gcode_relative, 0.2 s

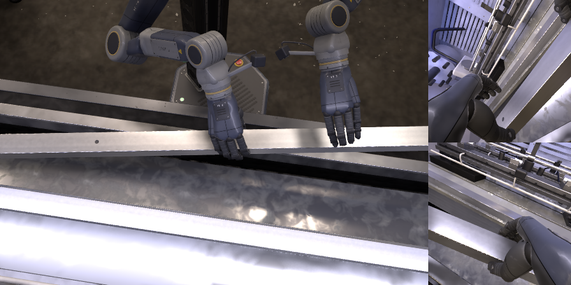R 507 -338 1134, 32 21 -92, 79 -59 14, 44, tips 15 19 125, 21 78 126, 4 78 125, -12 78 121, -28 79 109. L 618 -161 1185, 48 9 -87, -67 67 -31, 75, tips 15 -2 124, 21 -92 126, 4 -92 125, -12 -93 122, -28 -94 107. Camera 722 -597 1988, -28 22 -94, 60 80 1

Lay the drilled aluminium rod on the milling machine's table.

T1 G91 G1 X0.0 Y0.0 Z0.0 A0.0 B0.0 C0.0 S29.1
T2 G91 G1 X0.0 Y0.0 Z0.0 A0.0 B0.0 C0.0 S75.7
